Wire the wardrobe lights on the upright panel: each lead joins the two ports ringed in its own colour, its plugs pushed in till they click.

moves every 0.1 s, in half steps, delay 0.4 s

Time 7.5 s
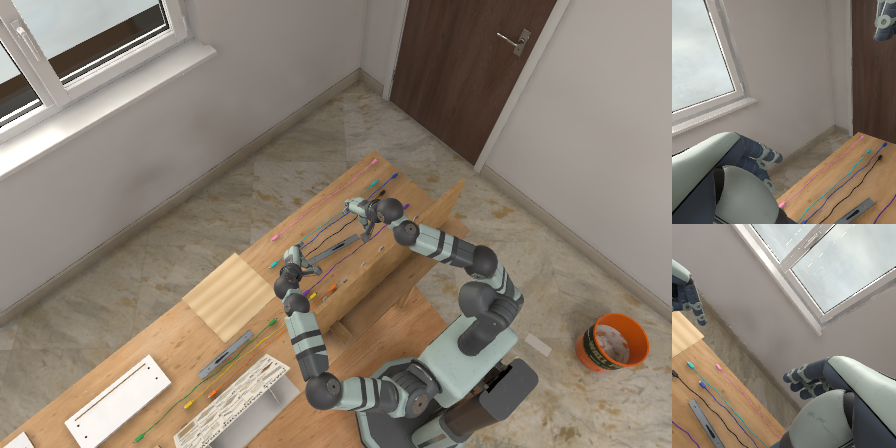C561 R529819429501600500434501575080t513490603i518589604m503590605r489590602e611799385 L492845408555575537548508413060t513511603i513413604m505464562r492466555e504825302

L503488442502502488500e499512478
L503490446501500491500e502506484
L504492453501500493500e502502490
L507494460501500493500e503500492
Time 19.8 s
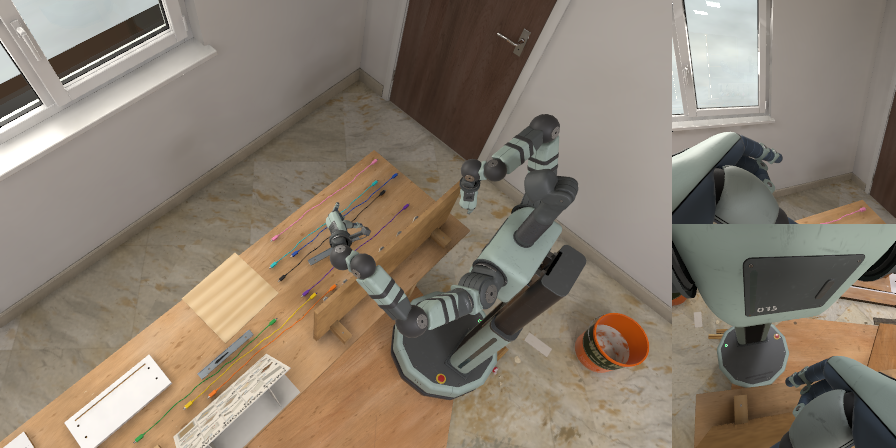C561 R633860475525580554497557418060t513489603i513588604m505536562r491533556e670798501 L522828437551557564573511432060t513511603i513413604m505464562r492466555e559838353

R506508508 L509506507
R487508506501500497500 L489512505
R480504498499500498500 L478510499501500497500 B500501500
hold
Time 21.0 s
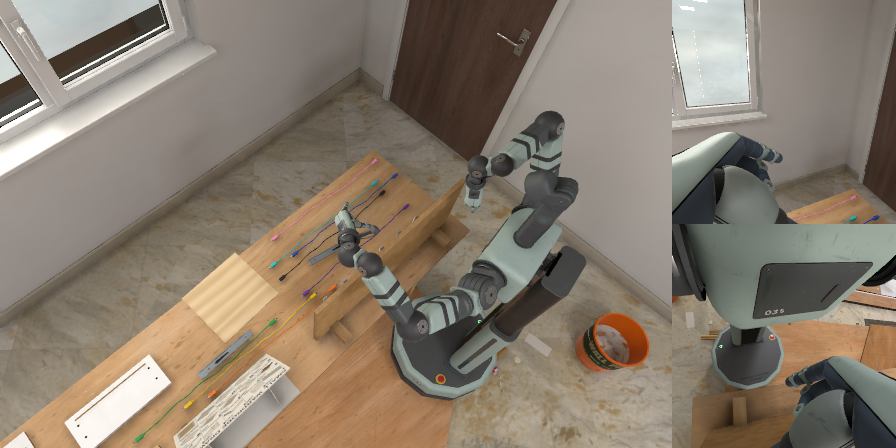C561 R636860477522583551494554416060t513489603i513588604m505536562r491533556e674800505 L528829438552560561570511430060t513511603i513413604m505464562r492466555e559840351

R505506507 L508500508 B502497502
L498504516498500501500
hold
hold
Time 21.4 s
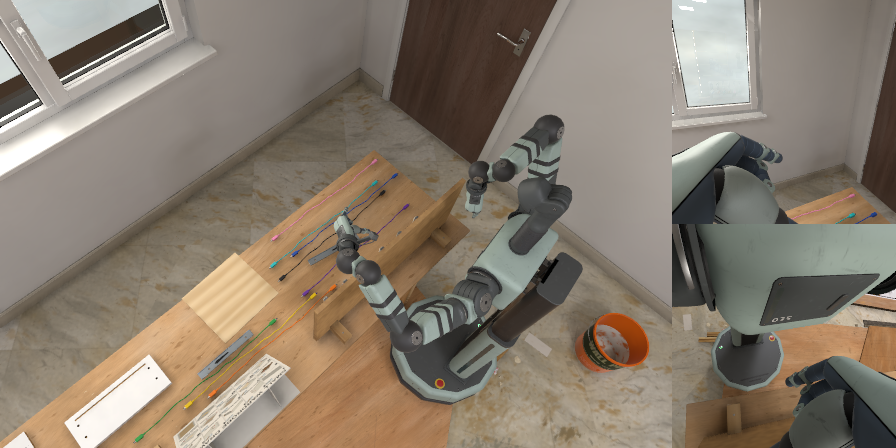C561 R638859470522583551493554416060t513489603i513588604m505536562r491533556e678800502 L530827432552559561569512429060t513511603i513413604m505464562r492466555e559840345

hold
hold
hold
hold
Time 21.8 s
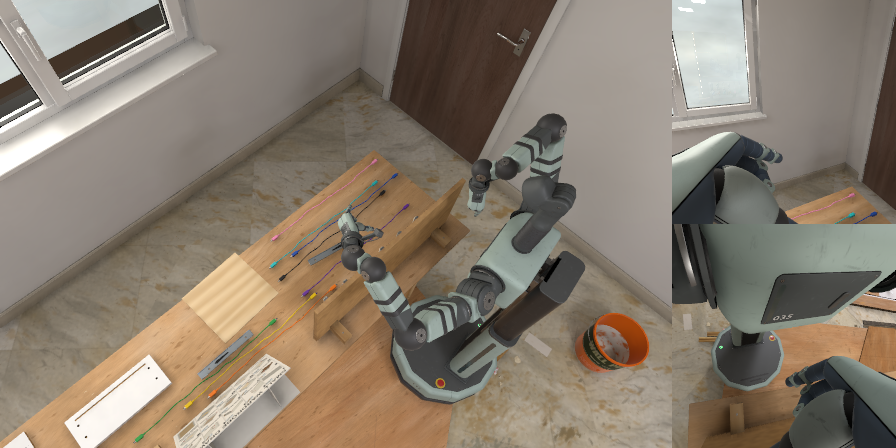C561 R639860474522583551493553416060t513489603i513588604m505536562r491533556e676800503 L531827435551561561570512429060t513511603i513413604m505464562r492466555e559840347

hold
hold
hold
hold
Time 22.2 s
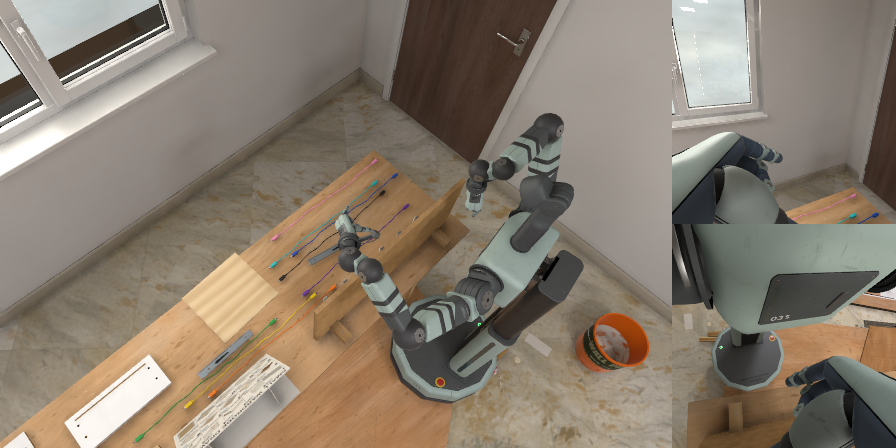C561 R638860472522583551493554416060t513489603i513588604m505536562r491533556e676800503 L529828434552560561570512429060t513511603i513413604m505464562r492466555e559840346

hold
hold
hold
B501498500
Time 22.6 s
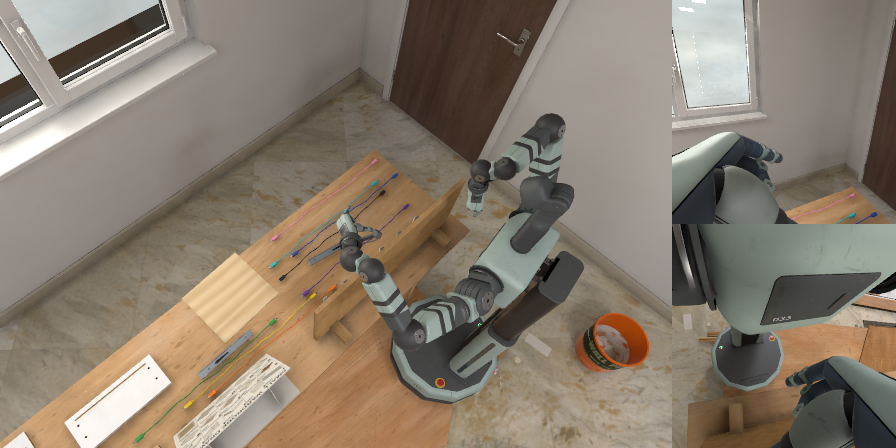C561 R639860473522583551493553416060t513489603i513588604m505536562r491533556e677800503 L531827435551560561570512429060t513511603i513413604m505464562r492466555e559840346

B501496500
L497502503
hold
hold
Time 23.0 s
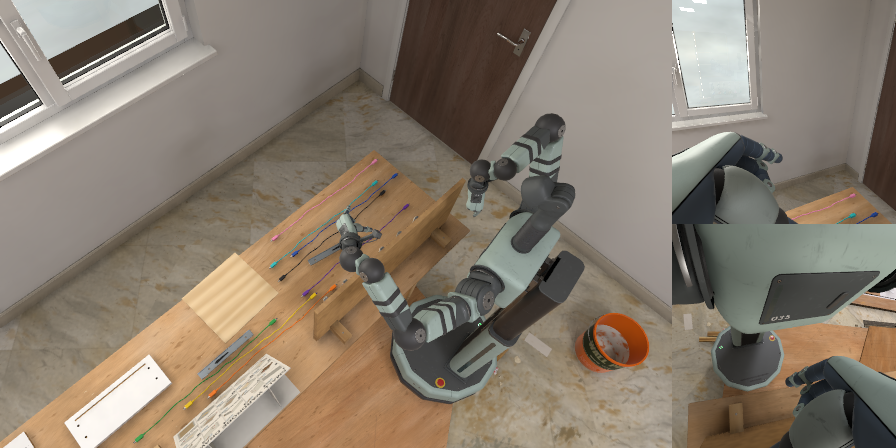C561 R638860472522583551493554416060t513489603i513588604m505536562r491533556e676800503 L530828434552560561570512429060t513511603i513413604m505464562r492466555e559840347

hold
hold
R491502499
hold
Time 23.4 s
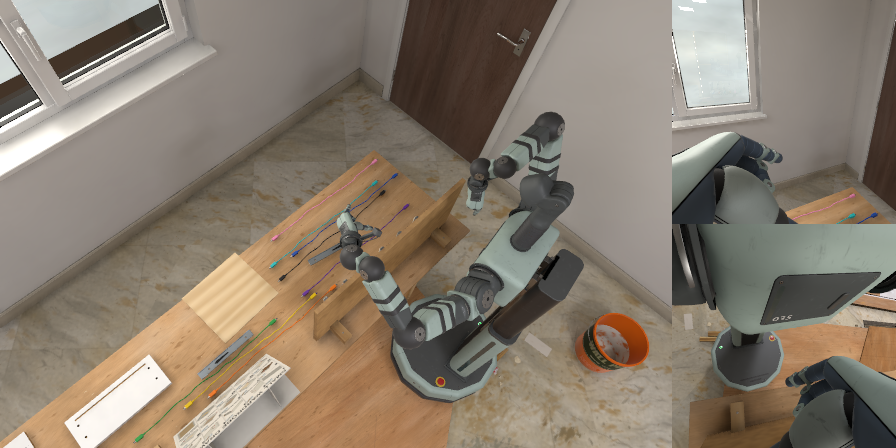C561 R639860474522583551493553416060t513489603i513588604m505536562r491533556e677800504 L531827436551560561570512429060t513511603i513413604m505464562r492466555e560840347

hold
hold
hold
hold
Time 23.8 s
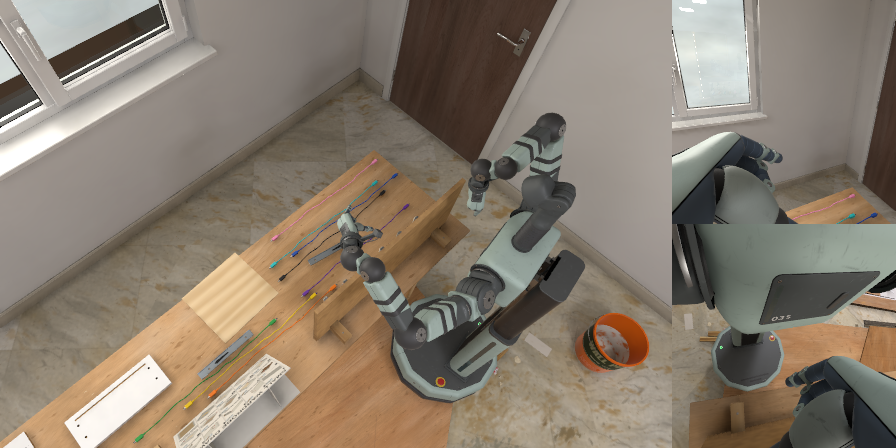C561 R639860473522583551493554416060t513489603i513588604m505536562r491533556e677800504 L531828435552560561570512429060t513511603i513413604m505464562r492466555e559840347

R497504499 L497504497500500500500
hold
hold
hold
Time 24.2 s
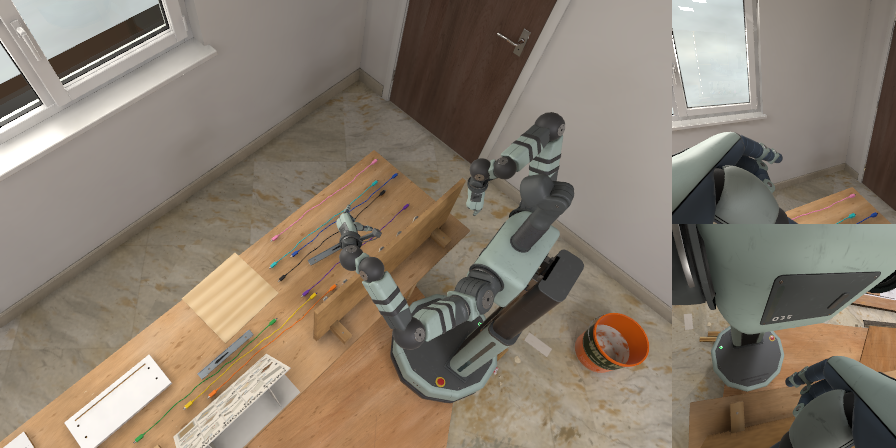C561 R639860474522583551493553416060t513489603i513588604m505536562r491533556e677800504 L531828435552560561570512429060t513511603i513413604m505464562r492466555e560840347

hold
hold
hold
hold
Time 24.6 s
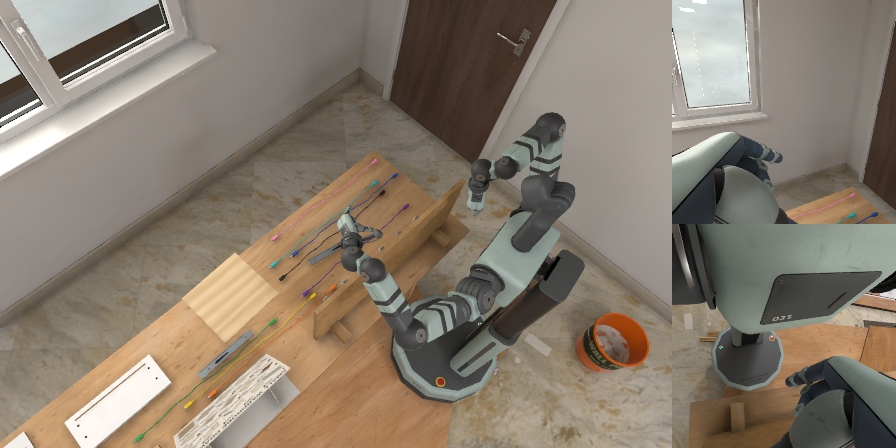C561 R639860473522583551493553416060t513489603i513588604m505536562r491533556e677800504 L531828435551560561570512429060t513511603i513413604m505464562r492466555e560840347

R496502500
hold
R496504500 L495506498500500500500
hold
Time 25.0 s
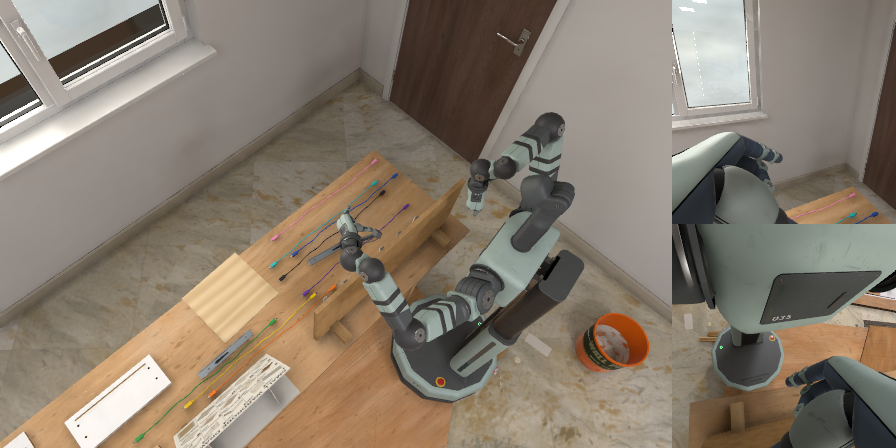C561 R639860473522583551493553416060t513489603i513588604m505536562r491533556e677800504 L531828435551560561570512429060t513511603i513413604m505464562r492466555e560840347

hold
hold
hold
B501497500
B505486500
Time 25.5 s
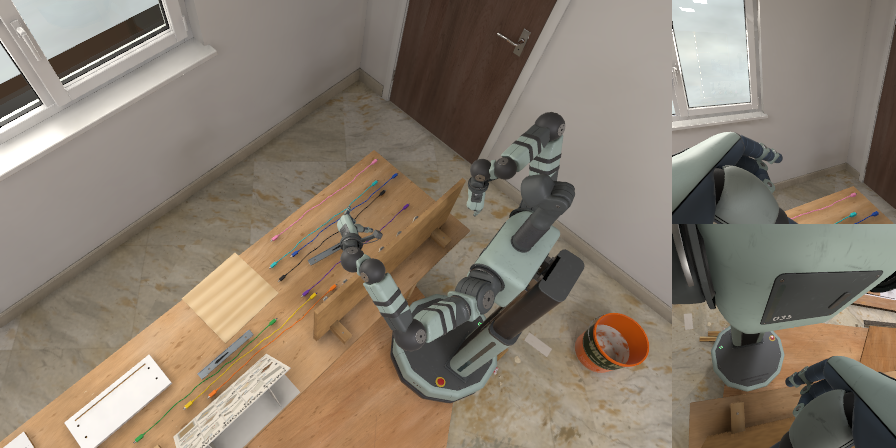C561 R639860473522583551493553416060t513489603i513588604m505536562r491533556e677800504 L531829434551561561570512430060t513511603i513413604m505464562r492466555e560841346

B510473501
B514465503
B513469504
R502504510
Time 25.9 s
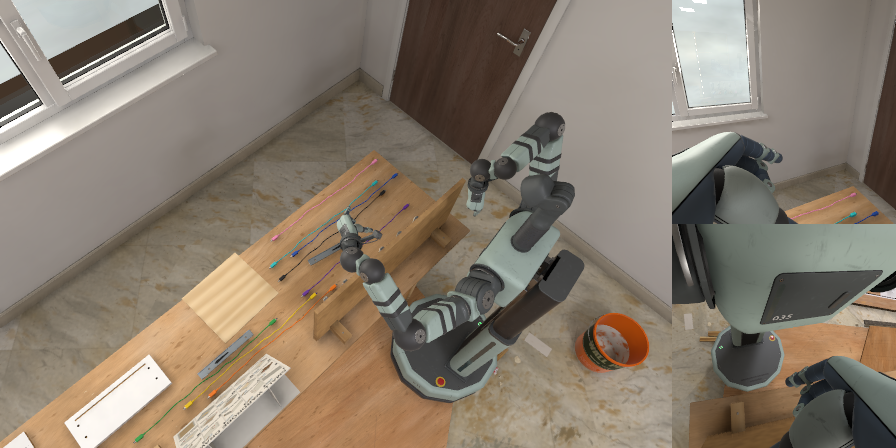C561 R639860474522583551493554416060t513489603i513588604m505536562r491533556e678800506 L531829435551560561570512429060t513511603i513413604m505464562r492466555e560841348

hold
hold
hold
R466504486501500497500 L463516485501500497500 B498503500
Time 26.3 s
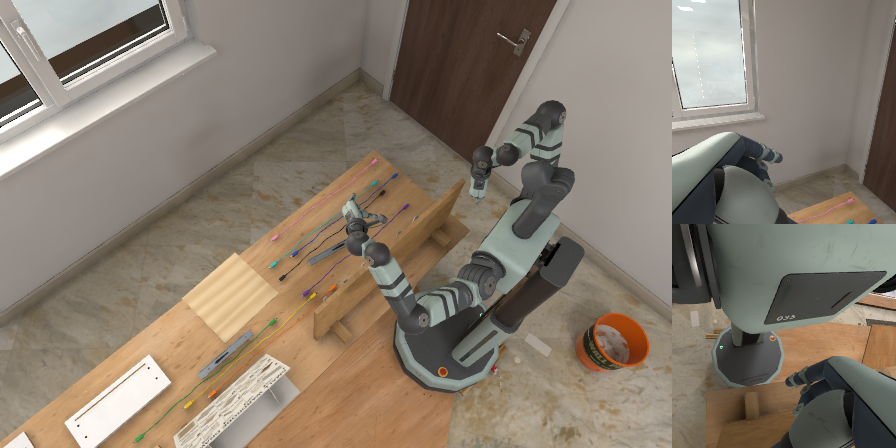C561 R645861491521584550493552415060t513489603i513588604m505536562r491533556e681801520 L537828451550562561570512430060t513511603i513413604m505464562r492466555e565841360

L460512498 B495508502
R463500505 L455506513 B494509502
R462498497 L449494518
R455496476507492486500 L431482501507500497500
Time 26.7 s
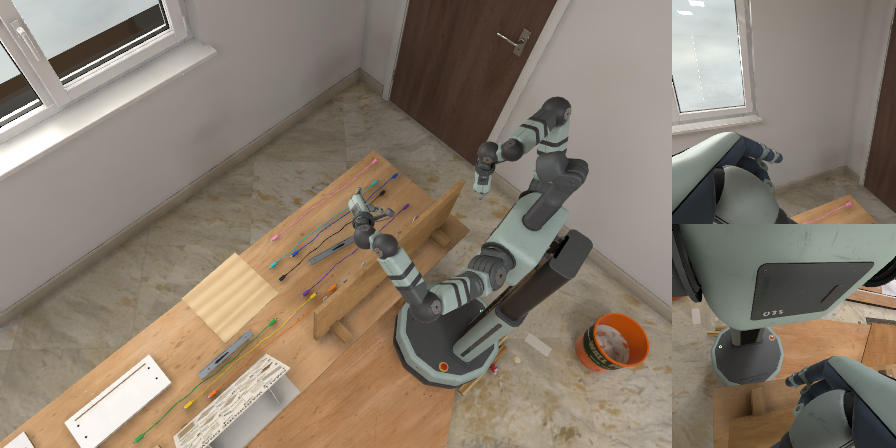C561 R647861490520584551491553416060t513489603i513588604m505536562r491533556e675800519 L540828450549562561570514430060t513511603i513413604m505464562r492466555e563841364

R448496455512490482500 L406464479514494498500
R435490439 L383450461520488502500
R423480437 L369444458522484506500
R416476442 L368440467523482508500
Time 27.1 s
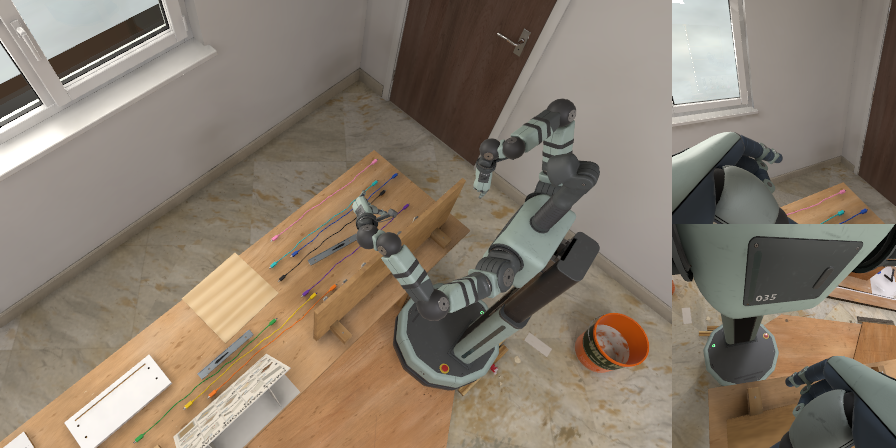C561 R648862493519586548489550414060t513489603i513588604m505536562r491533556e673801517 L544833452553564556568507427060t513511603i513413604m505464562r492466555e561841364

R423476446504498494500 L376436468524480505500
R433478446 L388438461522478501500
R446480445 L402442455
R460486458 L427456466515486500500 B500500500
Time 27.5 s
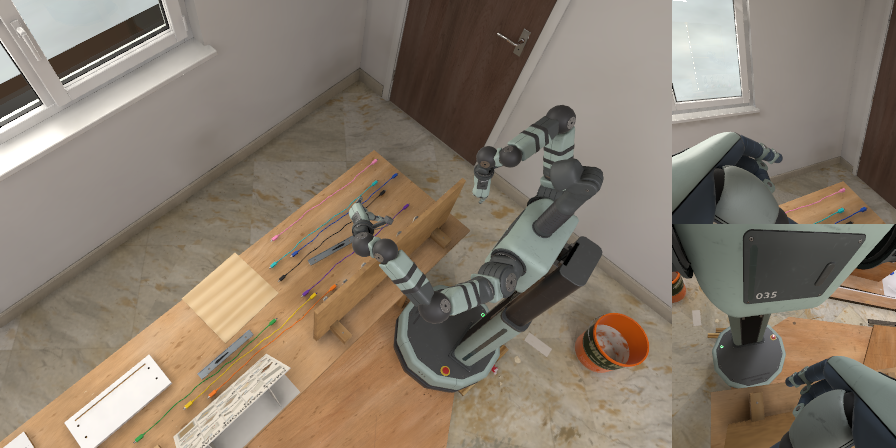C561 R645862488521583551494553416060t513489603i513588604m505536562r491533556e668800511 L538832447552562559569510429060t513511603i513413604m505464562r492466555e561839365

R471492469 L441464480513490499500
R480496478 L452466490
R489498481506496493500 L465466495508494499500
R503500486 L483474496506498498500
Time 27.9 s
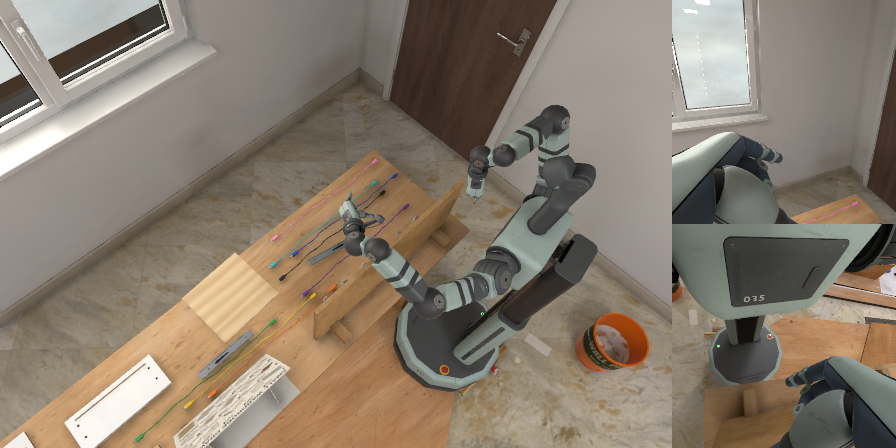C561 R640861487522583551493553416060t513489603i513588604m505536562r491533556e668799510 L532830447549561563572513432060t513511603i513413604m505464562r492466555e561839366

R519502494 L503482503503502497500
R533506506502496495500 L529490516498504496500 B496506500
R545502518497498499500 L560498529493510499500 B495508500
R545496520493502505500 L576502524491512499500 B495508498
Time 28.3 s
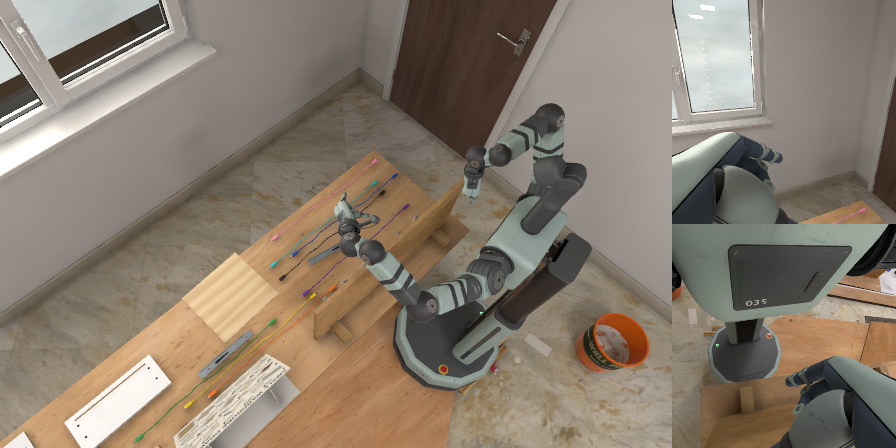C561 R637861486522582552493555416060t513489603i513588604m505536562r491533556e670799512 L527829446547559565573515433060t513511603i513413604m505464562r492466555e562839364

R539496516493504509500 L560504509494508502500 B498504499
R544500501501498502500 L552474504501498506500 B501498500
R523506499 L524476505 B503494502
R494508501503500497500 L496498506 B504492503
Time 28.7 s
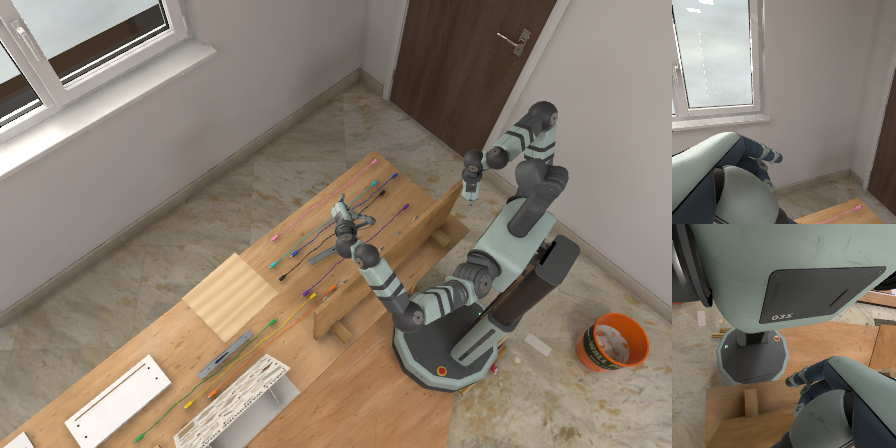C561 R639861484523582552496555416060t513489603i513588604m505536562r491533556e680800515 L530829446552559562570511430060t513511603i513413604m505464562r492466555e563840357

R475506502 B504492502
B503491500
B503489499
B503488499
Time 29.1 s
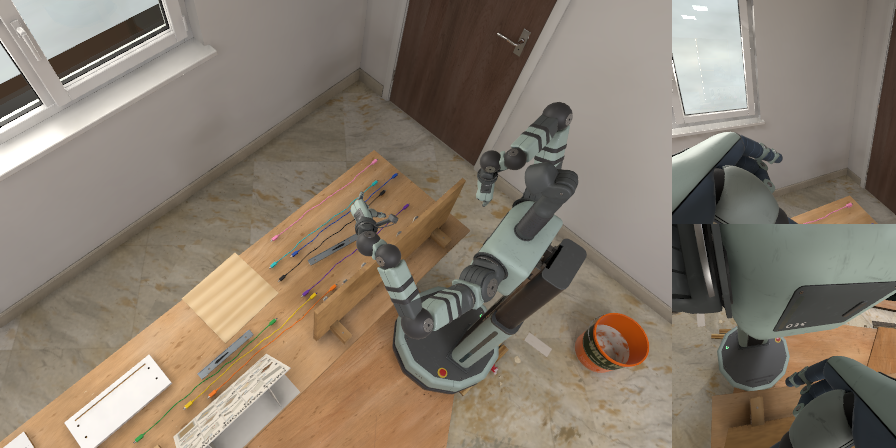C561 R649861485521582553495555416060t513489603i513588604m505536562r491533556e683800516 L542824446548561562571514431060t513511603i513413604m505464562r492466555e565841356

L482500503 B503488499
R491496504 B503487500
B504485500
B505485500
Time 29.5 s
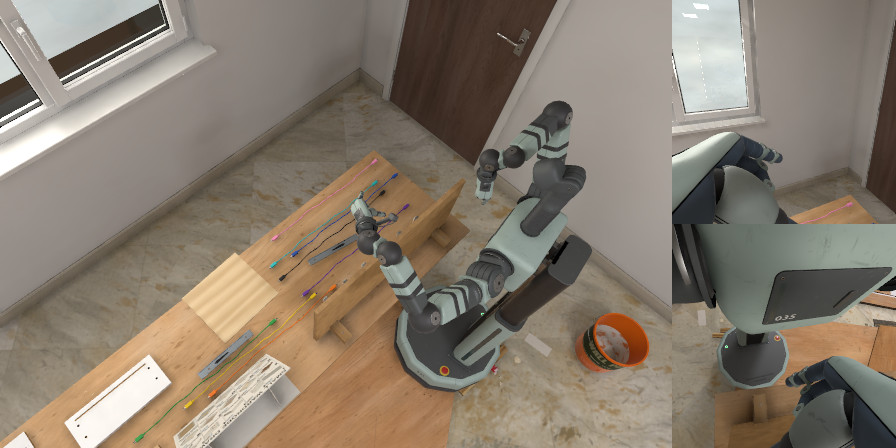C561 R648862486522582553495556417060t513489603i513588604m505536562r491533556e680799516 L540826447549561563571514431060t513511603i513413604m505464562r492466555e566841359

B502490503
B498495501
B495500499
R493498479 L492502477 B495503500
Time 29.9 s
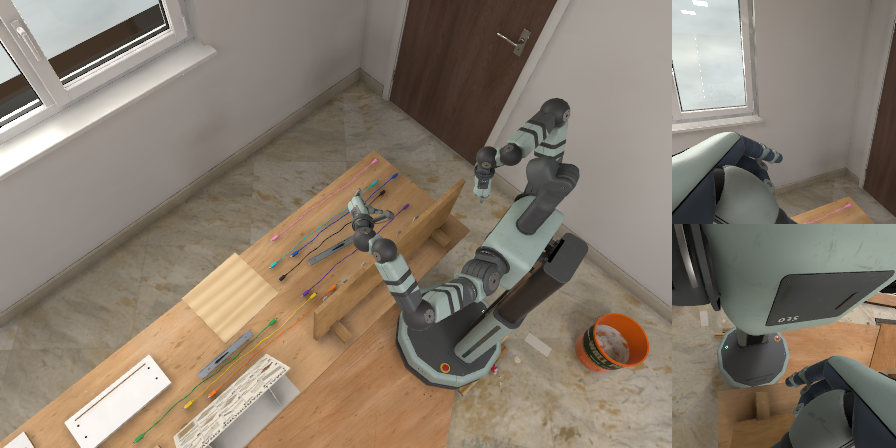C561 R648861491523582553496555417060t513489603i513588604m505536562r491533556e686800523 L540827452550560563571513431060t513511603i513413604m505464562r492466555e569840364

hold
L450512485
R445500473 L439518474502500495500 B500507505
R457504462 L451508471502504504500 B503519525
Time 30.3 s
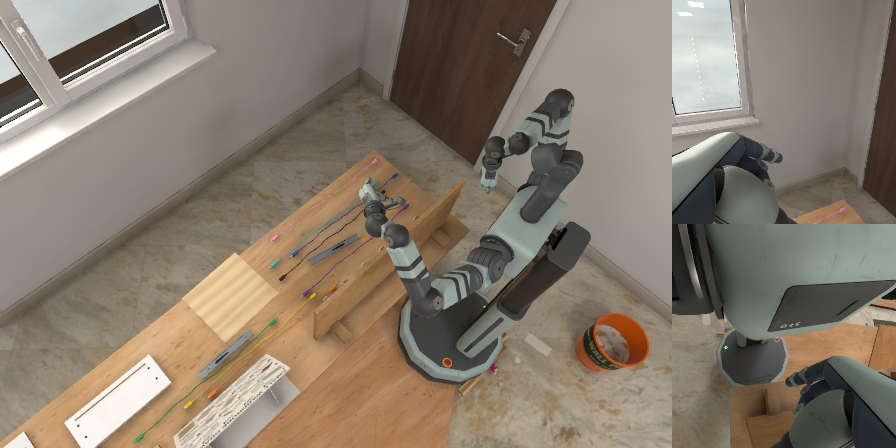C561 R658862499521583552494554416060t513489603i513588604m505536562r491533556e688799526 L551825461549562562570515430060t513511603i513413604m505464562r492466555e571842368

R470508430527488482500 L458490448504508514500
R484516426534486479500 L475482456500512526500
R485526445536486478500 L483486475499514533500
R472528486 L479498518492514532500
